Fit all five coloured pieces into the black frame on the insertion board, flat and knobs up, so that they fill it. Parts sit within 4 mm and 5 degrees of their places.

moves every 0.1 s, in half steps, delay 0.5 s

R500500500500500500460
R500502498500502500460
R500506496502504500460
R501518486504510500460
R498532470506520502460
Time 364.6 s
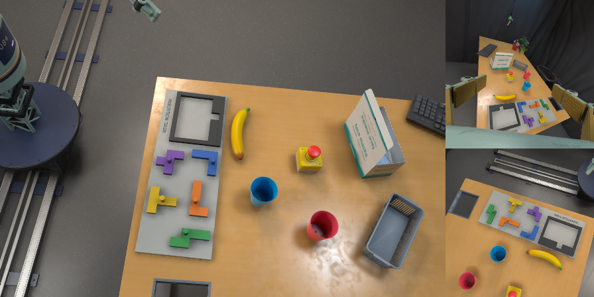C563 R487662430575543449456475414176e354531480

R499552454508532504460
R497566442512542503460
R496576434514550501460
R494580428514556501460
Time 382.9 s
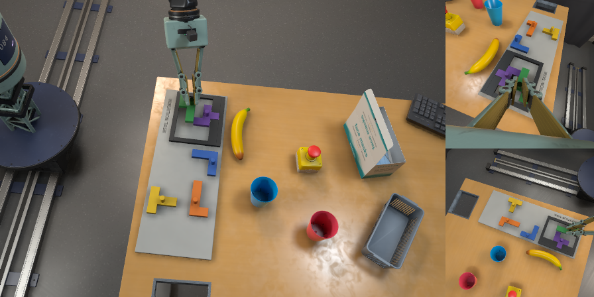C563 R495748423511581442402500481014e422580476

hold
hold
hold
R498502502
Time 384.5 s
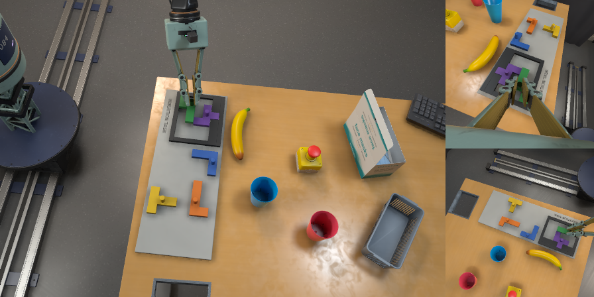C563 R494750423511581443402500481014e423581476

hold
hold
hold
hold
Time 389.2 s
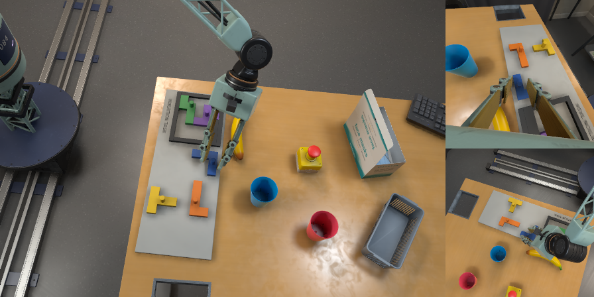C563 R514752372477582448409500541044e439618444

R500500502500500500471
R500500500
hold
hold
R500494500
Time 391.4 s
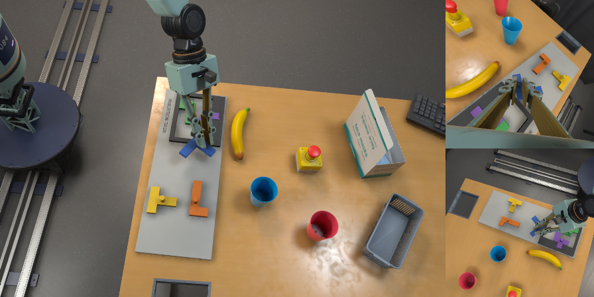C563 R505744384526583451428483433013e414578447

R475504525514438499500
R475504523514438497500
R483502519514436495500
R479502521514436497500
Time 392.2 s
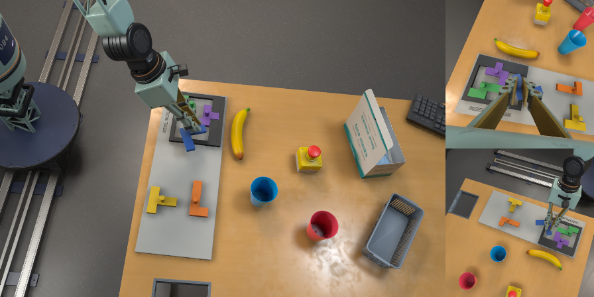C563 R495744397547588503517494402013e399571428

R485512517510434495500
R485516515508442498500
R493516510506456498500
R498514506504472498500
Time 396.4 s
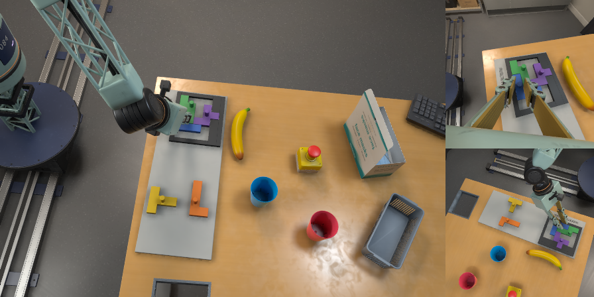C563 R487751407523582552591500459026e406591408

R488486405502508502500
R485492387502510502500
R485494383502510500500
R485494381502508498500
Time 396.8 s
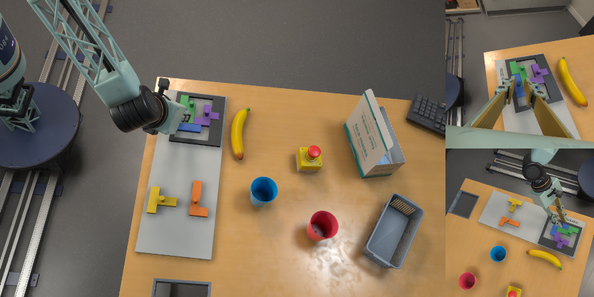C563 R486746402524582552591500458039e402589406

R485496379500508498500
R485498381498508500500
R485496383496510500500
R488502391496508498500
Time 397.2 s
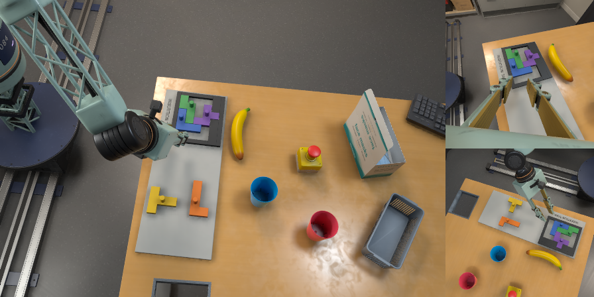C563 R483743380526582551588502452044e397594395

R488506405496506496500
R494510430496506498500
R497508456
R499506480
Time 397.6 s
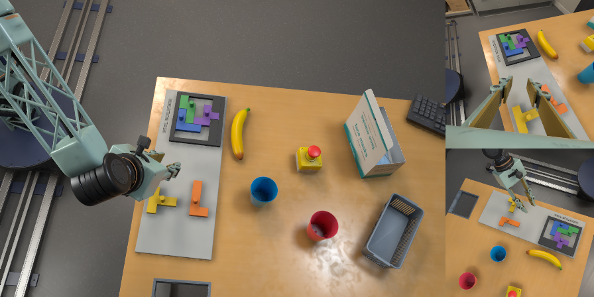C563 R479742351529582549585502447044e391602382

R502504494
R502500500
hold
hold
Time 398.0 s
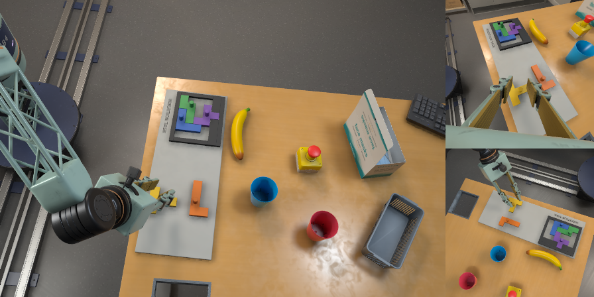C563 R477743337531582548583501445044e389610374

hold
hold
R500508502
R502518504
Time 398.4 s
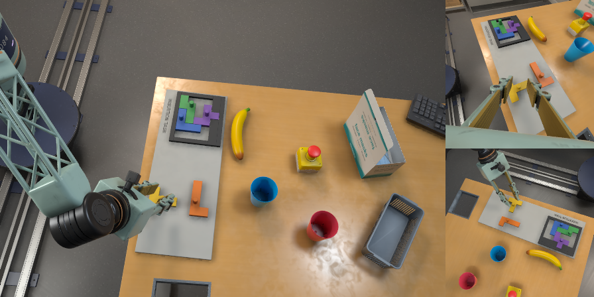C563 R477744337531582547583500444044e388610374

R504526504
R504526504
R502524504
R500524504
R500518502
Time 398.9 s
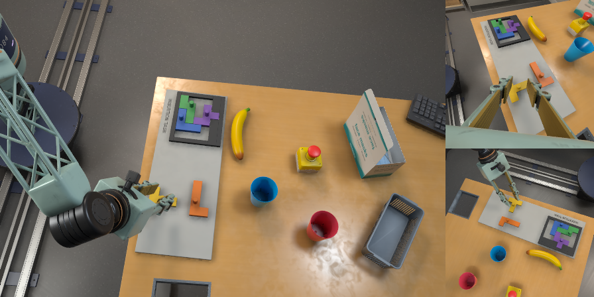C563 R477745337531583547583500444044e389610374

R502512500
hold
R500502500
R498500500500500500460
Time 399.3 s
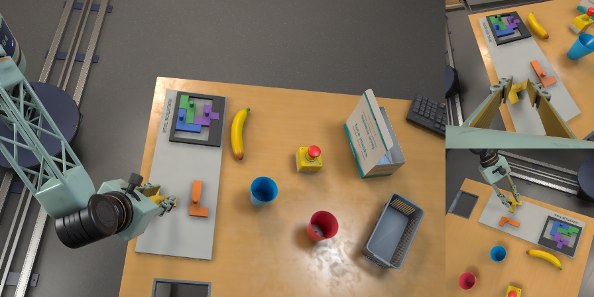C563 R478750338531582547583500444044e390613373

R500500500500500500460
R500500500500500500460
R500500500500500500466
hold
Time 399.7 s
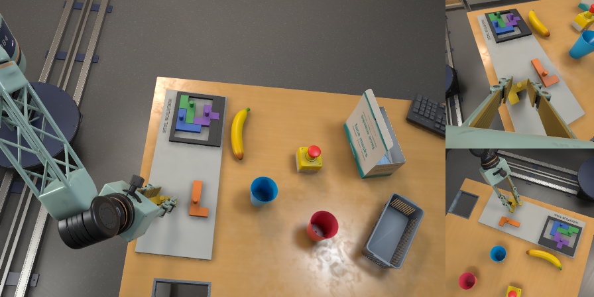C563 R479752338531582547583500444044e391614373

R500500500
hold
hold
R500492500
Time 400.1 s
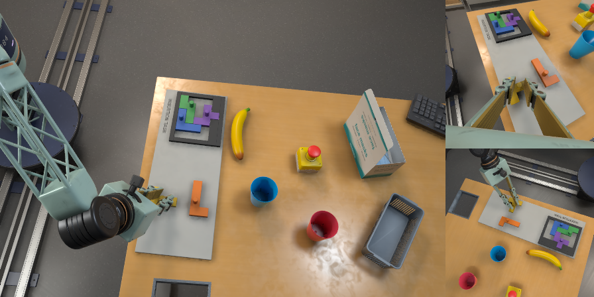C563 R478752338531582547583500444014e391614373

R502484504500504500500
R503472516500510504500
R508464532498518508500
R515456555499532512500
R521450577499546516500
R526452597497556516500
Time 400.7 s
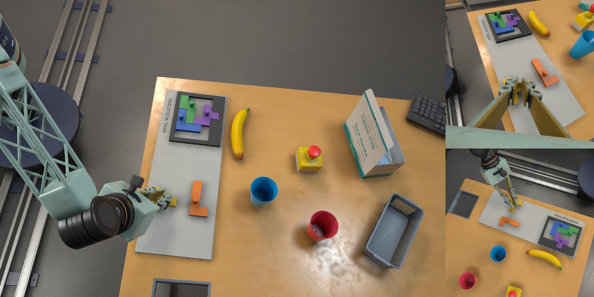C563 R478751338532582547583500444014e390613373

R528454603497560516500
R528458609497562516500
R529466611495562514500
R531478614492562508500
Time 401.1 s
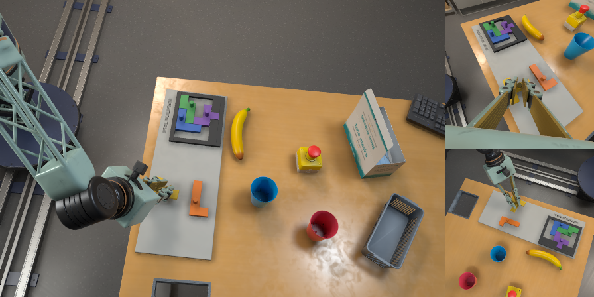C563 R481744347535584541570505429014e389596384

R533488616492560504500
R531496612492558502500
R528498607492554498500
R528500603492550494500
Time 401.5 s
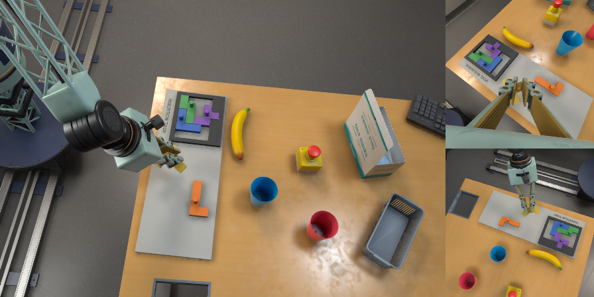C563 R487735369541589521530509405014e389574409

R528504599491546490500
R525510593491542490500
R517522577491534490500
R516528561493526488500
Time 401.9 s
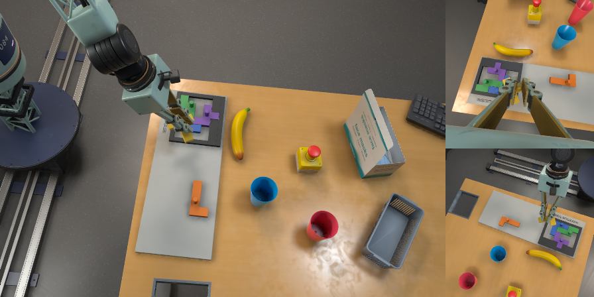C563 R494732396544590494481503402014e393563435

R516534541495518490500
R506544526498510496500
R503544510
R502540502502500498500
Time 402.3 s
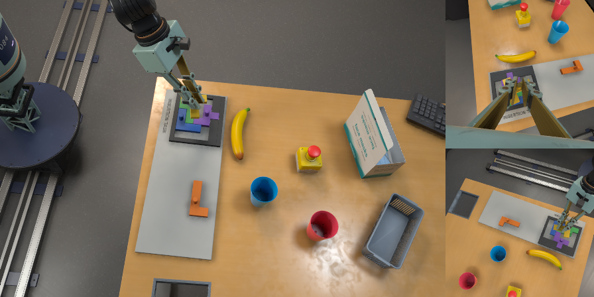C563 R499734415545586475452500412014e401562455

R500530500
R500522500
R498514500
hold
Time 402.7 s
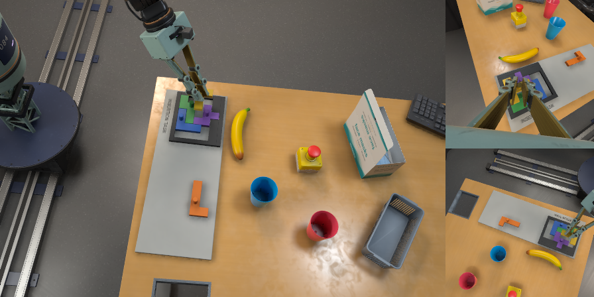C563 R501741421547583468444500417014e409568461

hold
R500500500
hold
hold
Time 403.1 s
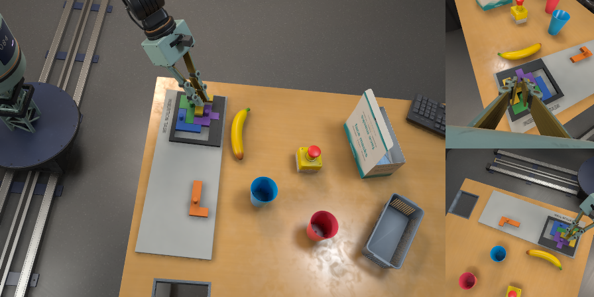C563 R501748421547582469444501417014e412571459

hold
hold
R500502500
R500504500
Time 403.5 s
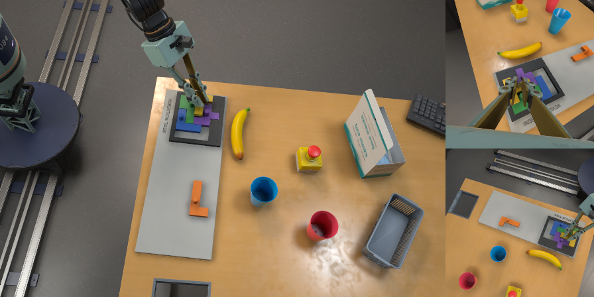C563 R501748421547583469444501417014e412571459

R500508500
R500508500
R500508500
R500510500
R500512500
R500512500
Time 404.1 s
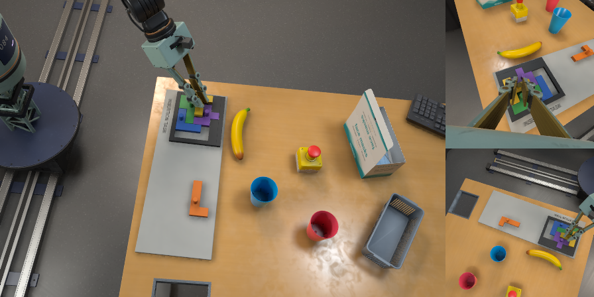C563 R501749421547583469444501417014e412572459

R500508502
R500506502
R500504500
hold
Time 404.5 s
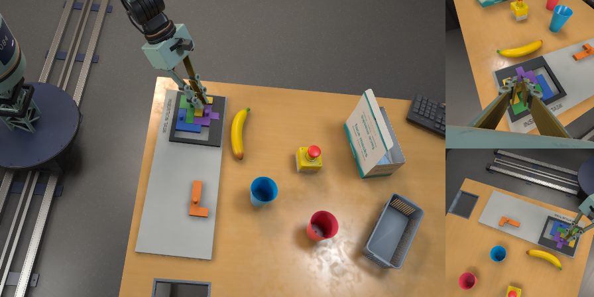C563 R501751421547583469444501417014e414574459

hold
hold
hold
R500500500500500500512
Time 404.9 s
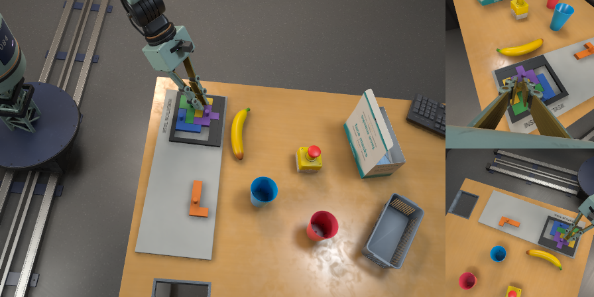C563 R501752421547582469444501417014e415575459

hold
hold
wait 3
R500494500
R500486500
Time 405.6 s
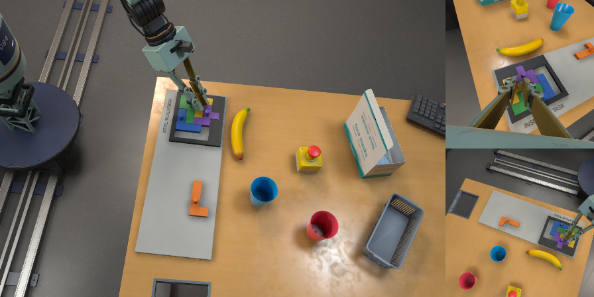C563 R501752421547582469444501417026e415575459

R500476500
R500470500500500500518
R500472494
R499478484498504500500
R500488460498508500500
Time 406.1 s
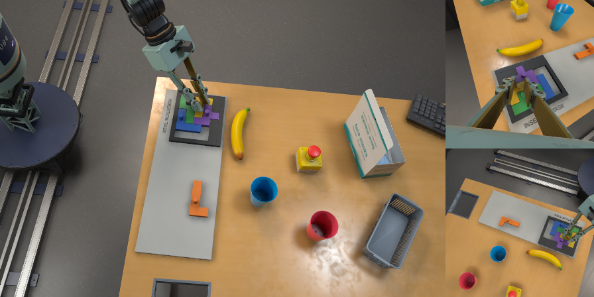C563 R501751421547582469444501417026e414574459

R500492436498512500500
R500494406496518500500
R501496388494522500500
R499496376494526500500
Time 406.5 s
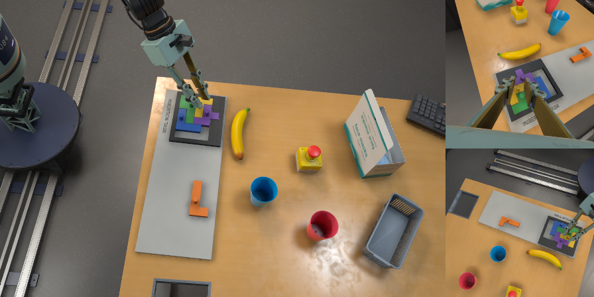C563 R501745419547582468443500418044e410570459

R498494370494526500500
R498492370496526500500
R498492370496526500500
R500492370496526498500
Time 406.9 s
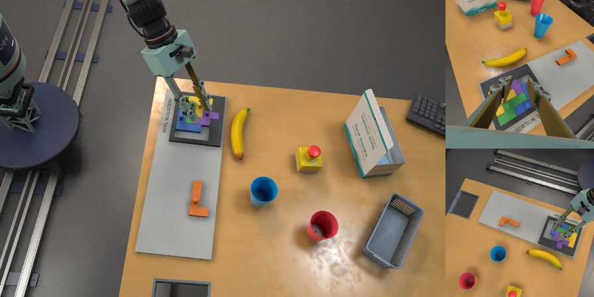C563 R501744398542582460433498426044e410572451

R500494372498526498500
R499498378500524498500
R502502392500520496500
R501502420498514496500
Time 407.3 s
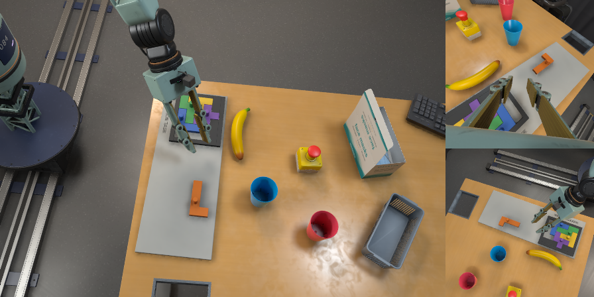C563 R501743374534582453421497438044e410577439

R501504446498510496500
R502502472
hold
hold
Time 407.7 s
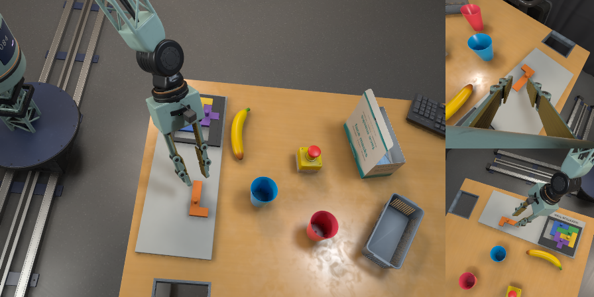C563 R501743349527582450412499452044e410583427

R500498500
hold
hold
hold
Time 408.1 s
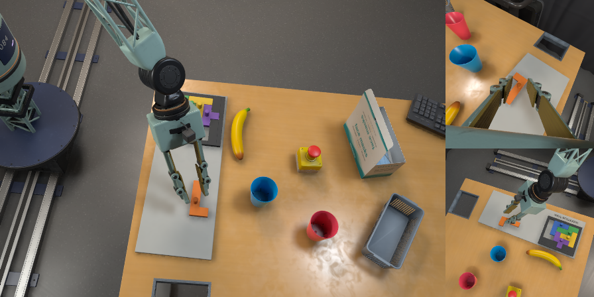C563 R501744341526582449410501456044e411586423

R502510500
R502518498
R502526496
R502526494
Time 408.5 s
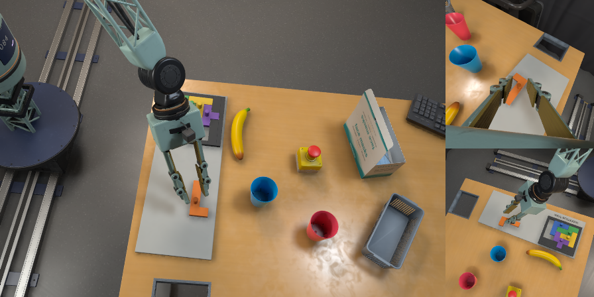C563 R501743341526581448410500456044e411586423

R504524494
R502522496
R500516498
R502512498
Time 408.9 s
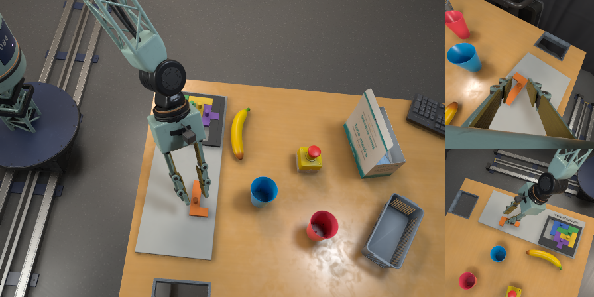C563 R501747341526581448410500456044e412588422

hold
R500502500
R498498502500500500460
R500500500500500500460
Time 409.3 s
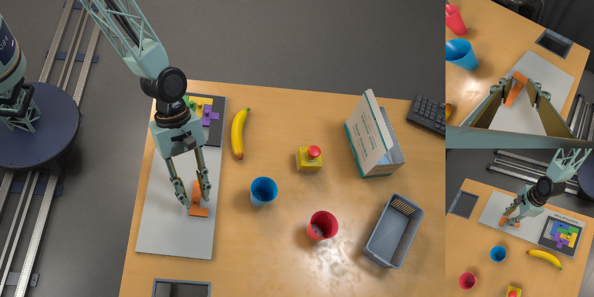C563 R501752340526581448410500456044e414592421

R500500500500500500460
R500500500500500500469
hold
hold
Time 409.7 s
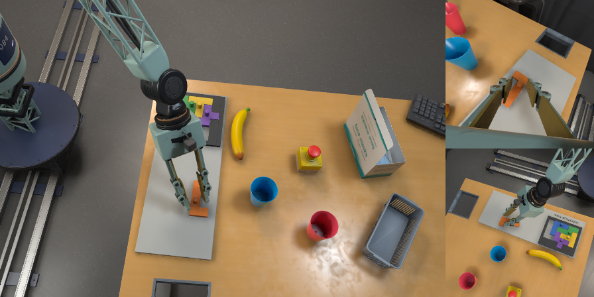C563 R502752340526581448410500456043e414592421

hold
hold
R500494500
R500488502500498502500
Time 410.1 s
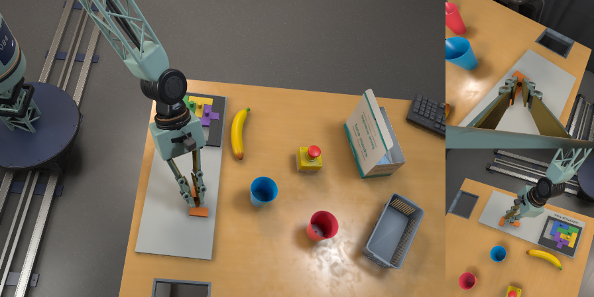C563 R502752340526581448410500456014e414592421

R499480512500490502500
R499476522502482504500
R496478540504466506500
R497486556506450508500
R494494570506440506500
R493500579508434506500
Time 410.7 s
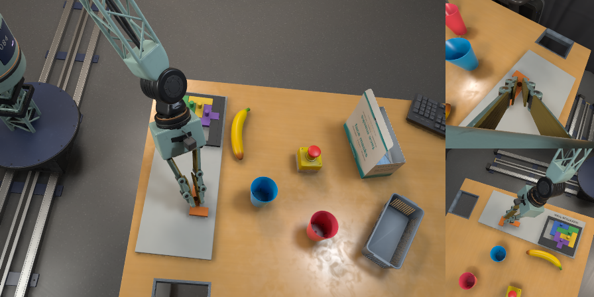C563 R502751340526581448411500455014e413590421

R491502581508432506500
R489504583508430502500
R491504585508430498500
R485510587508430496500
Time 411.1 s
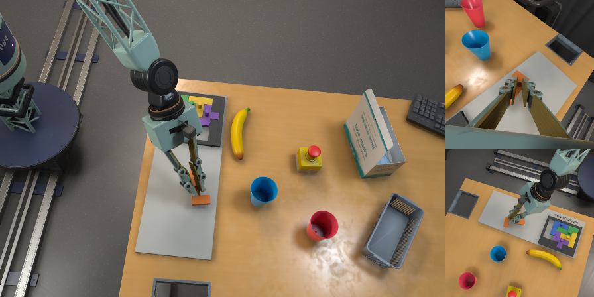C563 R502746352537584460431496428014e407582422

R493502581508430494500
R491504583508430492500
R492504577507436490500
R494508566507442490500
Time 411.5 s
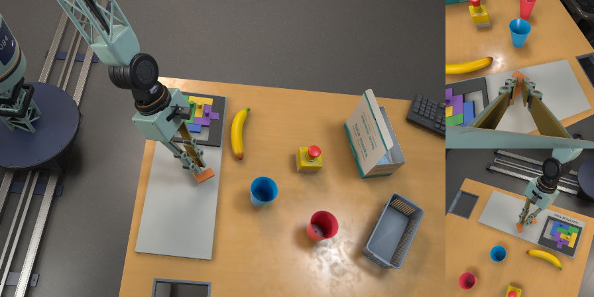C563 R500746369549586483474496404014e401577420

R497510550508456492500
R498508532506470494500
R499504514504484496500
R498502504
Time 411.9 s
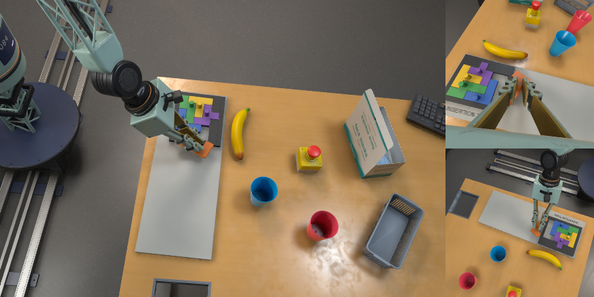C563 R499746384555584506516497401014e399578415

R500502500502498498500
hold
hold
hold
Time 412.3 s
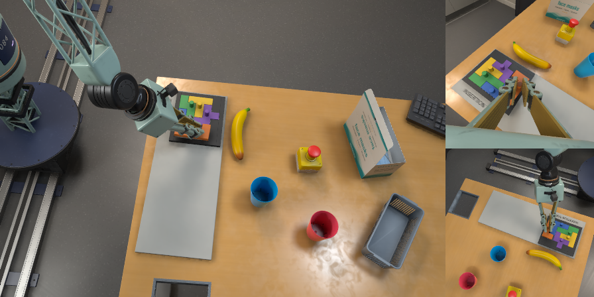C563 R499747393555580524542498409014e399581412

hold
R500502502
hold
R500506502
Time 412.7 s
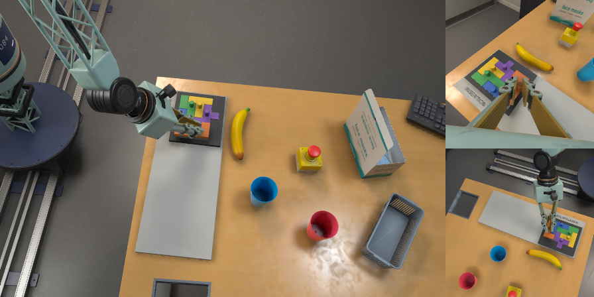C563 R499748393555579526544498410014e399582411

R498508500
R498510500
R496510500
R498510500
R500510500500500504500
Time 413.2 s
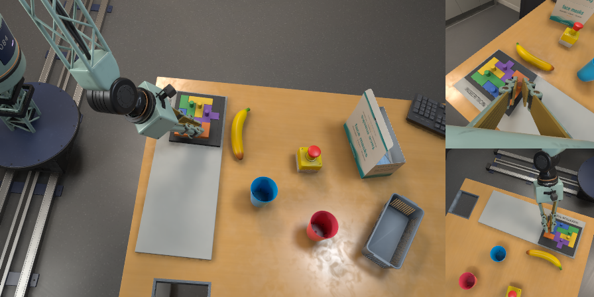C563 R499748394555580525544498410014e400582411

R502508500500500506500
R502508500498500506500
R502506500
hold
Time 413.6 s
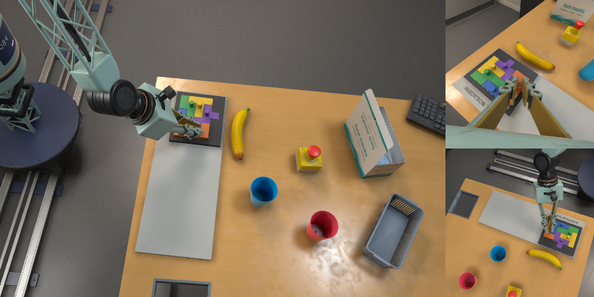C563 R498750394555579526544498410014e400584410

R500502500
hold
hold
hold
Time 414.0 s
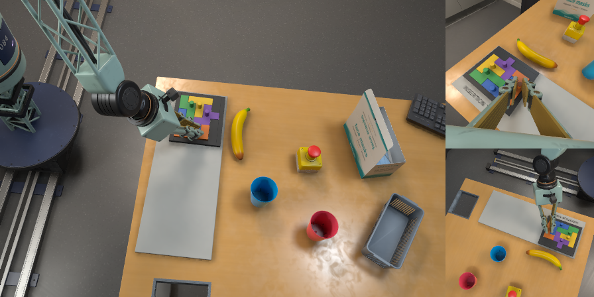C563 R499752394552581525544500410014e402585411

R500500500500500500512
hold
hold
hold
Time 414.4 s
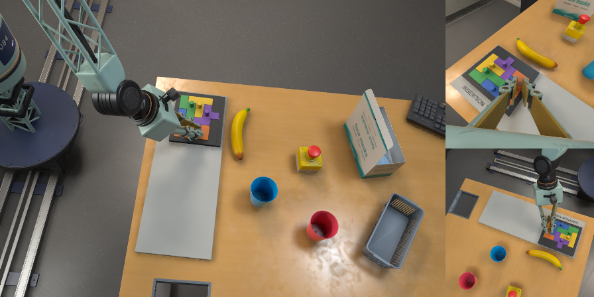C563 R499752394552581525544500410014e402585410

hold
hold
R500492500
R500480500
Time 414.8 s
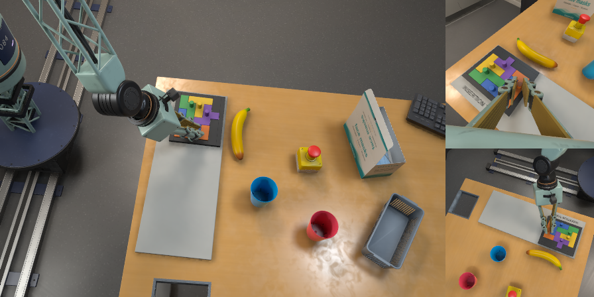C563 R499752394552581525544500410026e402585410

R500464500
R498452498500500502540
R486442493500500502540
R473436486500500500540
R457432479500500500540
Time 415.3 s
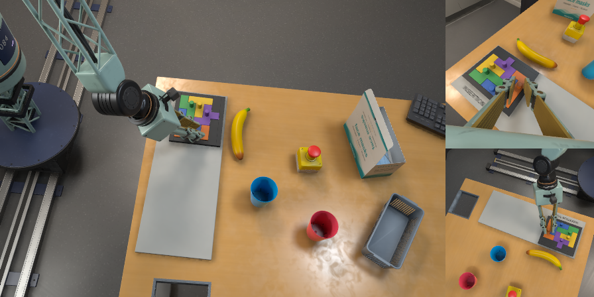C563 R499751394552581525544500410026e401584411

R448434475502498500540
R444440473502498502529
R446450473
R459462480
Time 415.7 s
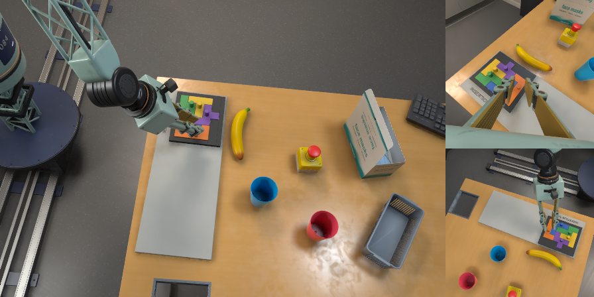C563 R496739392552582525543499410045e394575414

R471476486
R486490493
hold
hold
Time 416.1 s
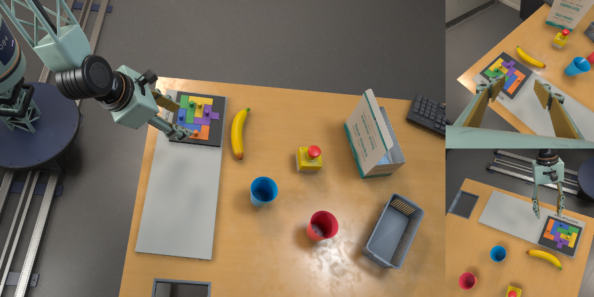C563 R484726387552581525544499410088e383565414

hold
R500500502500500500500
hold
R500500500
